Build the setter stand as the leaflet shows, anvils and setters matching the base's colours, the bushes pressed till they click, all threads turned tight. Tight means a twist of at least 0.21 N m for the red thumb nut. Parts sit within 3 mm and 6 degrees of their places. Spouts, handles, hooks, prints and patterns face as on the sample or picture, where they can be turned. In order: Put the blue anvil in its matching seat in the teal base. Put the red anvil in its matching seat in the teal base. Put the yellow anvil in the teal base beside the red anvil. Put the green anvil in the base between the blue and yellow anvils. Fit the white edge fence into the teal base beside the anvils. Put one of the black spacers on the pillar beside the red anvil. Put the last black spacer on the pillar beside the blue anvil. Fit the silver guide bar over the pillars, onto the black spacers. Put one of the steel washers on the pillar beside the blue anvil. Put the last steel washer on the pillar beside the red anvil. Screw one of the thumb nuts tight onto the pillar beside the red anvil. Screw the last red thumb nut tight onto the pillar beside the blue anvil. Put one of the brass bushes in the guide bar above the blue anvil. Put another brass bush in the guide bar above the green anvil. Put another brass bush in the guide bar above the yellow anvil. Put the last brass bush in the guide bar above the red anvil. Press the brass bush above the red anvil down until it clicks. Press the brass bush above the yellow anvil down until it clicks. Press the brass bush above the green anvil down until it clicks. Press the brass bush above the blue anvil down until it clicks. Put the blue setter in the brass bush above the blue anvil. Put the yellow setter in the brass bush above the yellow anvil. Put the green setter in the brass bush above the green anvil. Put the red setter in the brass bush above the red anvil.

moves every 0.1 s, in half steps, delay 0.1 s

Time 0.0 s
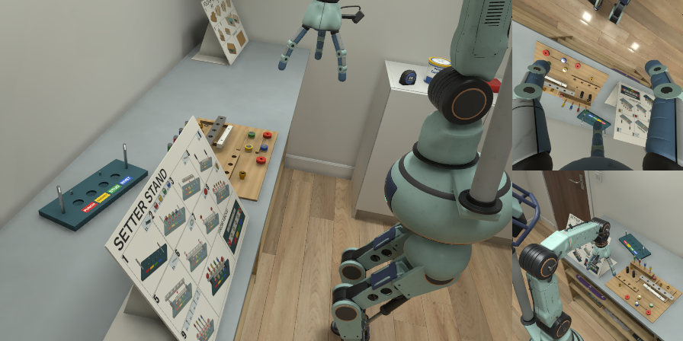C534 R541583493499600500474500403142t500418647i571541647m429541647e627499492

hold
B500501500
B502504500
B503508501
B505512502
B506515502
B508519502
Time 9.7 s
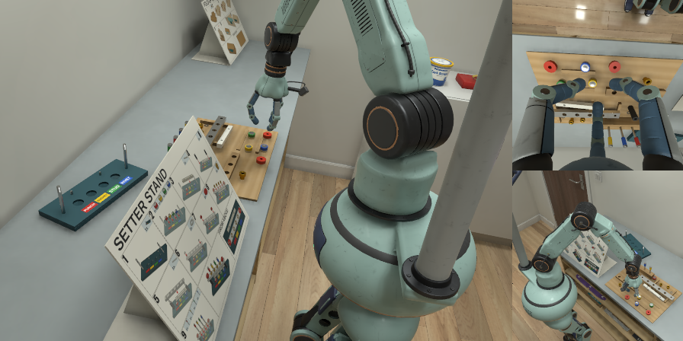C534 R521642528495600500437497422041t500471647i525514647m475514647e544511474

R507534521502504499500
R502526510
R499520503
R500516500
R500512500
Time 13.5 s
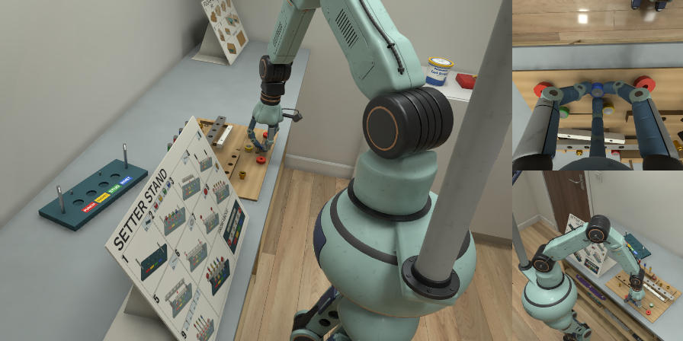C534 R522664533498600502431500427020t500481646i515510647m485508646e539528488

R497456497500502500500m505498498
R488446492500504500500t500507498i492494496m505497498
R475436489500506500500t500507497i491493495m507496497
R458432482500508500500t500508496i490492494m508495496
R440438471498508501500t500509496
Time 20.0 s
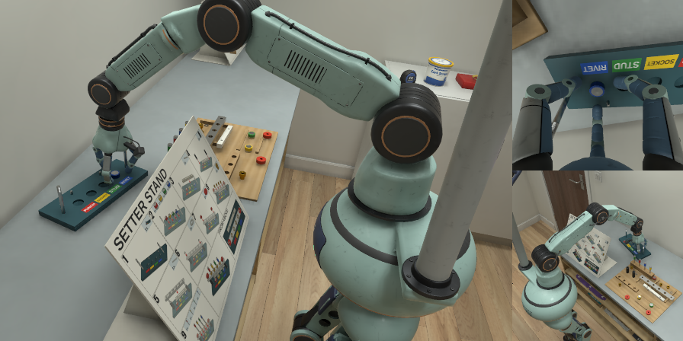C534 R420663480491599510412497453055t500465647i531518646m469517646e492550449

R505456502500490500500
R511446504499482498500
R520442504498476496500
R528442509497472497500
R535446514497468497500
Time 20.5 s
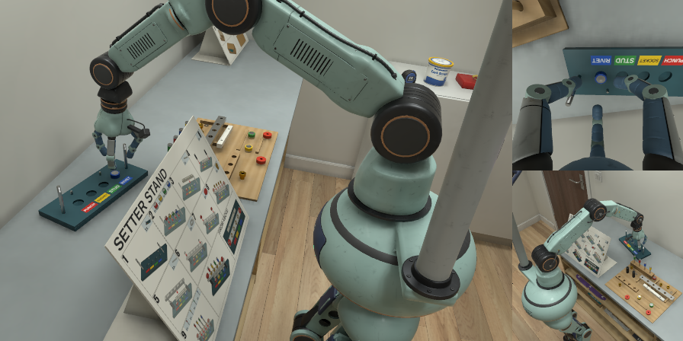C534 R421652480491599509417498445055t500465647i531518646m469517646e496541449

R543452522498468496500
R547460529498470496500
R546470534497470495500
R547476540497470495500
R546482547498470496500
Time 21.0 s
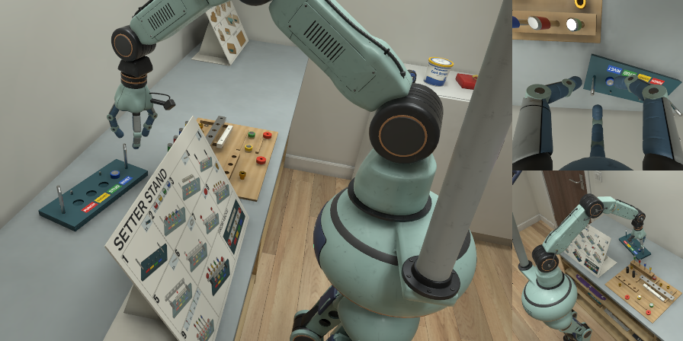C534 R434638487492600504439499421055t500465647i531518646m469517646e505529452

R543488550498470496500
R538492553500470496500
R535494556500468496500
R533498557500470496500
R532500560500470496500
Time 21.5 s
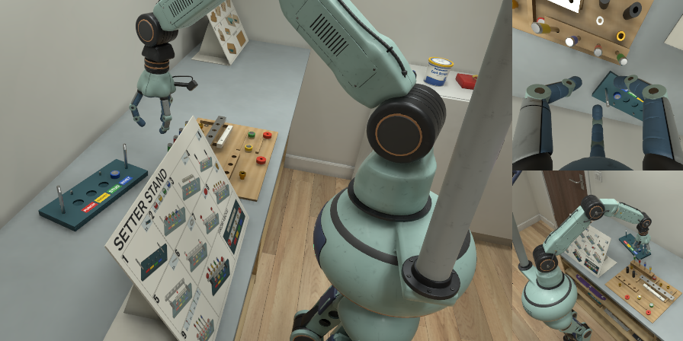C534 R445635501495600502464500407055t500465647i531518646m469517646e510526459

R529502562501470497500
R527502563501468497500
R526506561500470496500
R526508561501470497500
R526510561503470497500
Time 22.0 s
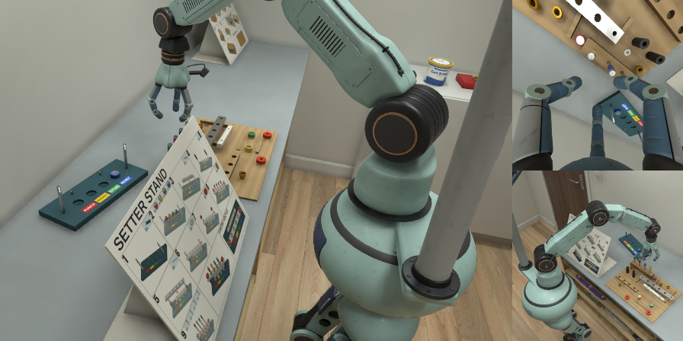C534 R454635518498600501493501400055t500465647i531518646m469517646e513531468

R526514561503470497500
R524524553501474497500
R522538543502480499500
R515550528502486499500
R505558511
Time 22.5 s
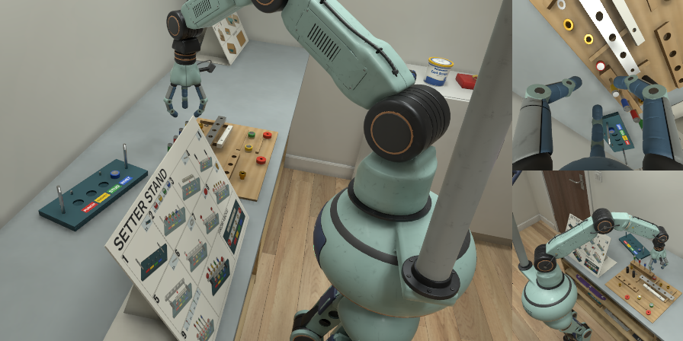C534 R461642534500600502519502402055t500465647i531518646m469517646e515539477

R501556502
R500546500
R500536500
R500526500
R499520498
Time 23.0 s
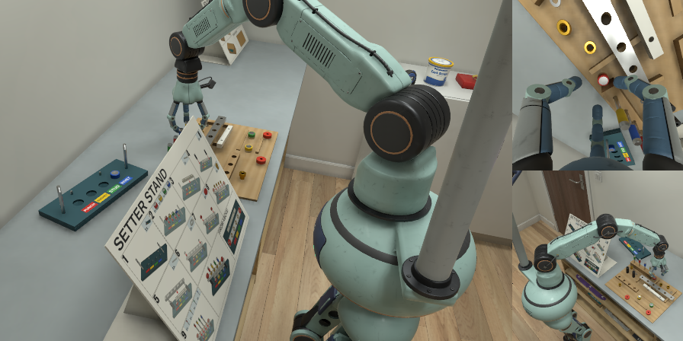C534 R461655535501600502521502402055t500465647i531518646m469517646e512547480

R499512498
R500508500
hold
hold
hold
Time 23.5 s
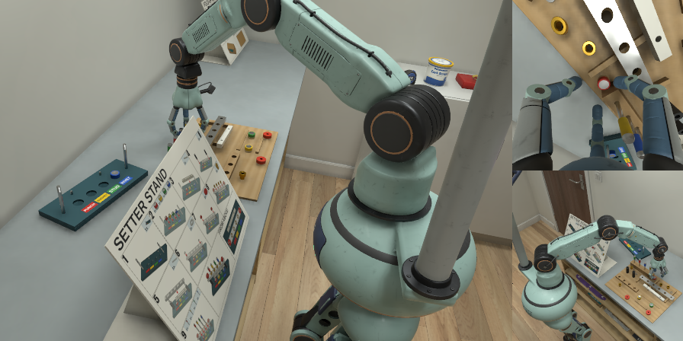C534 R461658535501600502521502402055t500465647i531518646m469517646e512549481

R500502500
hold
R500500500
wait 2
R499504498502502499500
R498510496505502497500
R497512495508502498500
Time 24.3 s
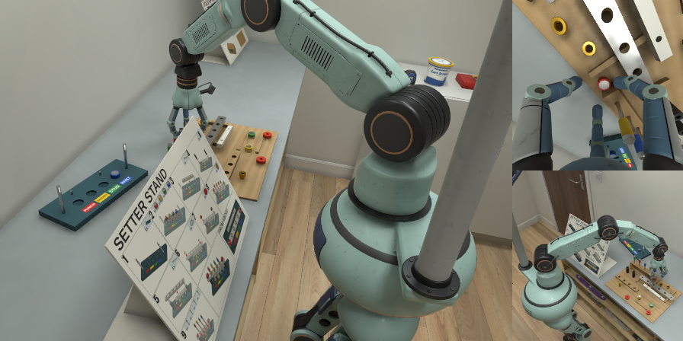C534 R461659535501600503521503402055t500465647i531518646m469517646e512549480

R495514494508504498500
R497516497506504499500
R499518498
R500516500
R500516500
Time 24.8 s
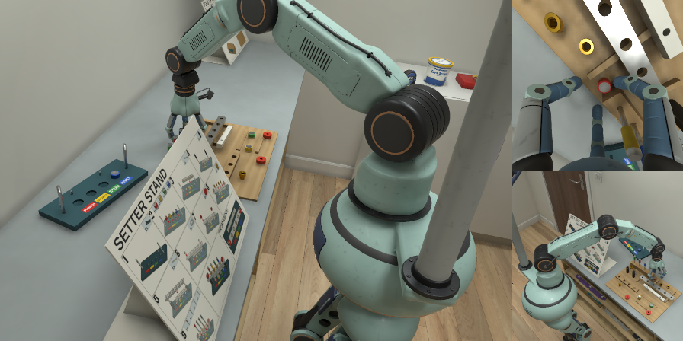C534 R461663534502600508518508402055t500465647i531518646m469517646e510550479

hold
R500504500
hold
hold
hold
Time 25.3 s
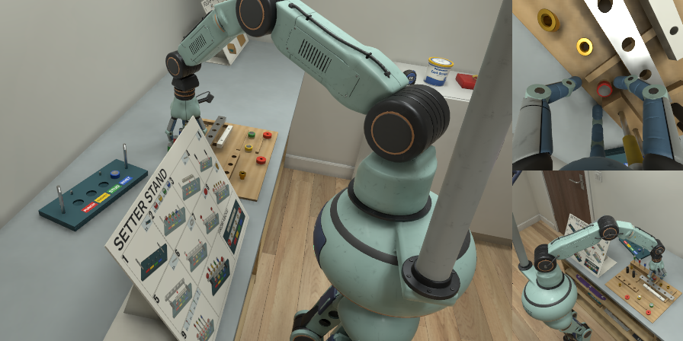C534 R461665534502600508518508402055t500465647i531518646m469517646e510551479

Rt500505500i496498500m504498500
hold
Rt500505500i496498500m504498500
Rt500505500i496498500m504498500
Rt500505500i496498500m504498500
Rt500505500i496498500m504498500
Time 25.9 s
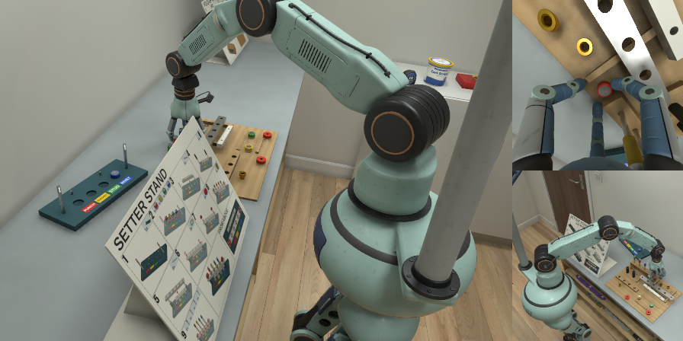C534 R461665534502600508518508402044t500471647i527515646m474515646e510551479

Rt500505500i501500500m504498500
Rt500505500m504498500
Rt500505500m504498500
Rt500505500m504498500
Rt500505500m504498500
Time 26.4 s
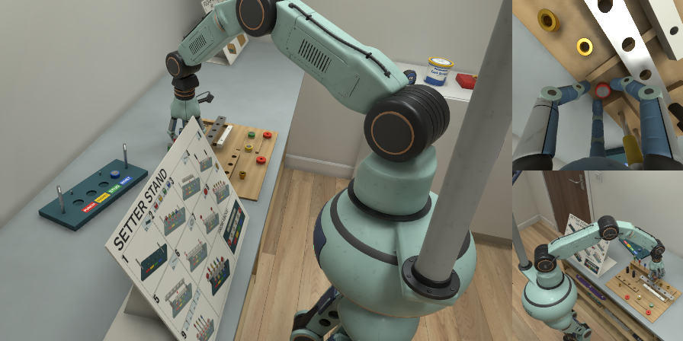C534 R461665534502600508518508402034t500479647i526515647m479512646e510551479

Rt500505500m504498500
Rt500505500m504498500
Rt500505500m504498500
Rt500505500m504497500
Rt500505500m504497500
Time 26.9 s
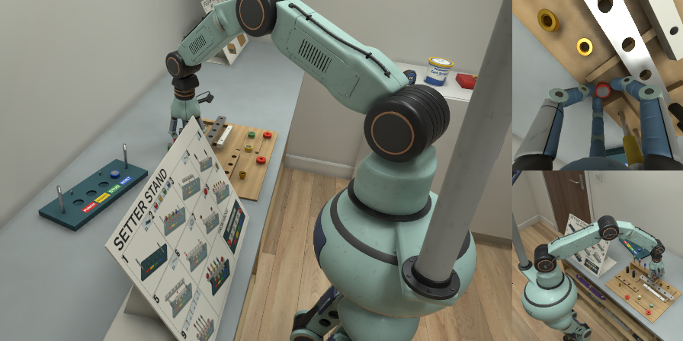C534 R461665534502600508518508402024t500488647i526515647m486509646e510551479

Rt500505500m504497500
Rt500500499m504498500
Rt500499499m505498500
Rt500503499i498499500m502499499
Rt500507498i494497498m505497497
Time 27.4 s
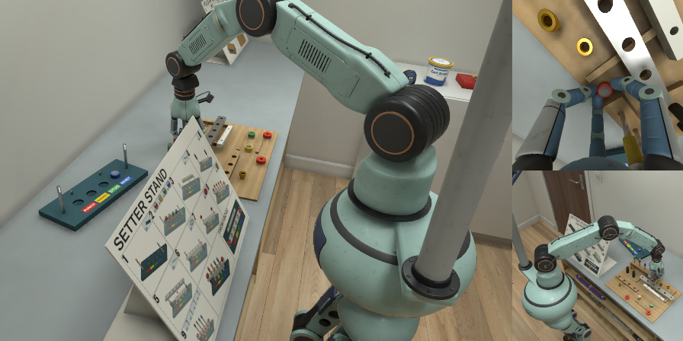C534 R461665534502600508518508402019t500490646i527515647m490505647e510551479

Rm504498497
R500494500i493496498m505498497
R500482500t500505498i492495498m506498497
R500466500t500506497i491495497
R500452500
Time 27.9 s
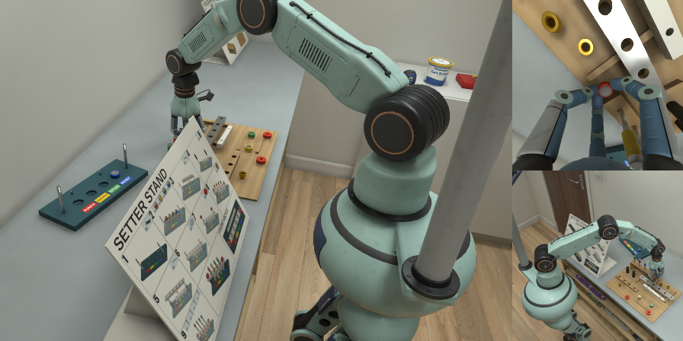C534 R461664534502600508518508402015t500493646i526515647m491505646e510550479

R499440498m506497496
R497428497499502498500t500506497i489494496m507497496
R490416492499504498500t500507496i488493495m508496495
R478410481500506500500m509497496
R462414467500508500500
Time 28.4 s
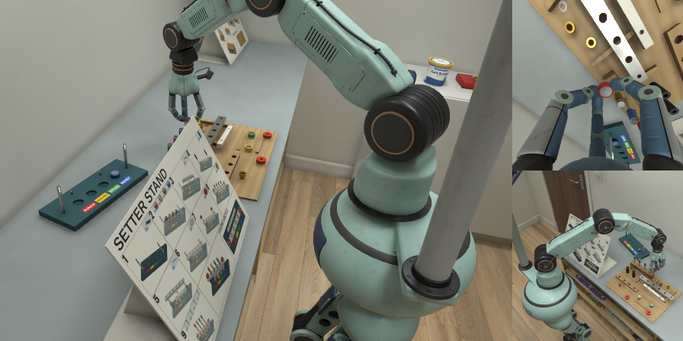C534 R460646533502600508517508402014t500494646i526515647m492504645e512540476

R448430449499508498500
R437452436499506498500
R433476427500506500500
R434494420500508500500
R437506417498508501500
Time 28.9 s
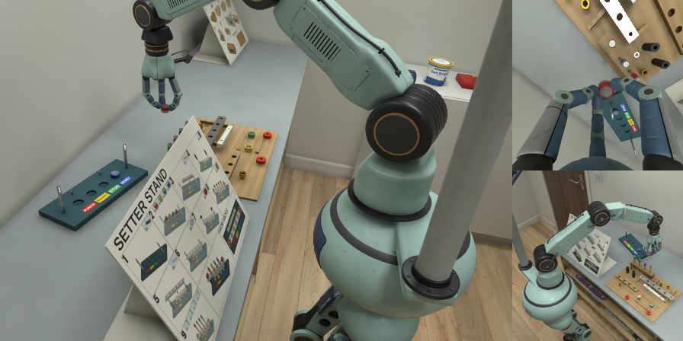C534 R445630519503600509510508401014t500494646i526515646m492504645e508534466

R439514416498508501500m508498496
R441520415500508500500
R443526416500506500500
R444530413500506500500
R448532416500506500500
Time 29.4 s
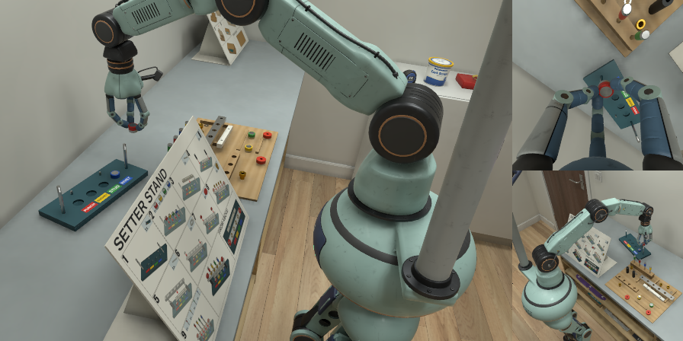C534 R427635492504600508502508400014t500494646i526515646m492504645e499539455

R449534414498508501500t500504498i491495497m505501498
R449536414498508501500
R450538415500506500500i490495496
R453540418500506500500
R457538427499508503500
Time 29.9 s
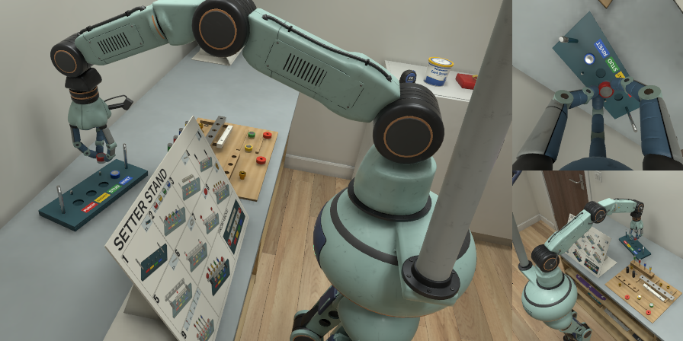C534 R413645468505600508496508400014t500494646i526515646m492505646e490551444

R462536436499508503500t500505498i488494496m507499497
R467536447500506500500t500506497i487493495m509499496
R475536461500506500500
R481534474
R489528485498502501500
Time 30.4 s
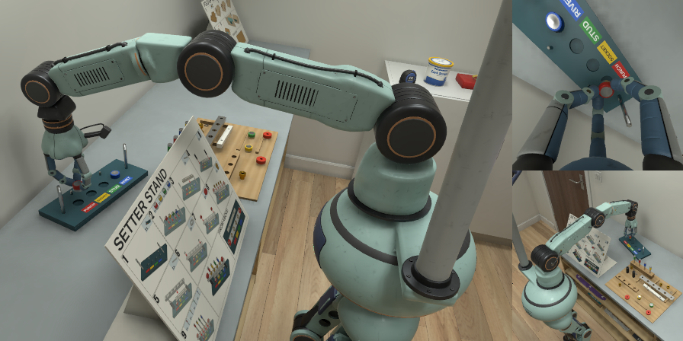C534 R404655454505600507489508401014t500495645i525516646m492505646e484568436

R496524495498502501500
R500518500
R500512500
R500508500
hold
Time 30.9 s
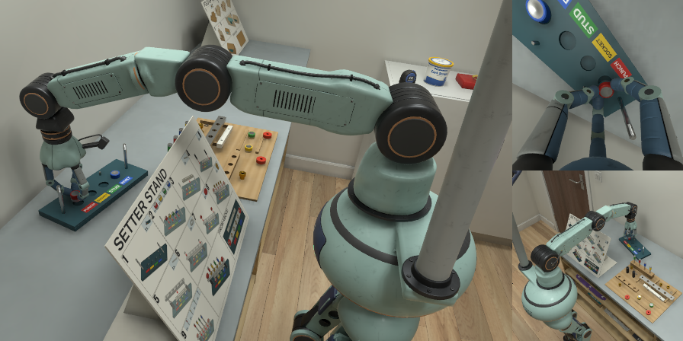C534 R403660452505600506488507401014t500495645i525516646m492505646e483575435

hold
R498500501
hold
hold
hold
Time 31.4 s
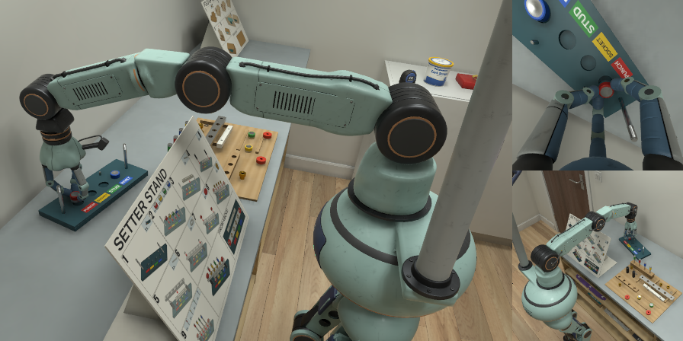C534 R403661452504600506488507401014t500495645i525516646m492505646e483575435

R503504501
R503508503501500502500
R503508503
R503508501
R500508500
R500508500
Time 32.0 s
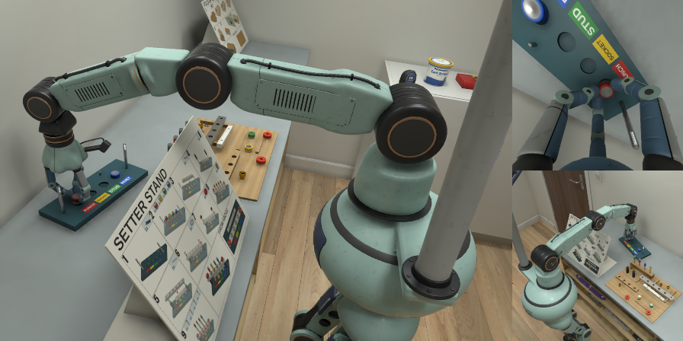C534 R403663453504600507488507401014t500495645i525516646m492505646e483574435

R500504500
R500504500
hold
hold
hold
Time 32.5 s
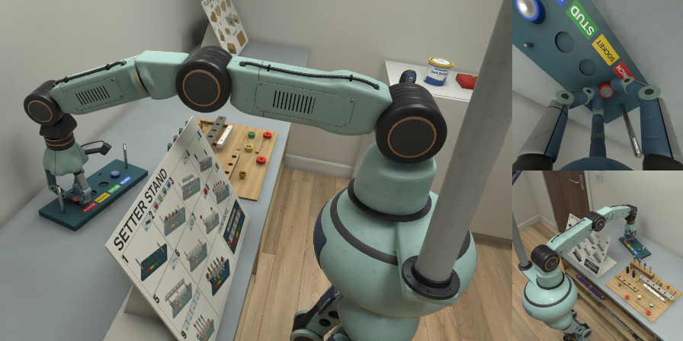C534 R403664453504600507488507401014t500495645i526516646m492505646e483575435

Rt500503498i493497497m504500498
Rt500501500i499500500m501500500
Rt500498500i502501500m498501500
Rt500496500i503502500m496502500
Rt500483500i509504500m488507500
Rt500473501i517509500m480511501
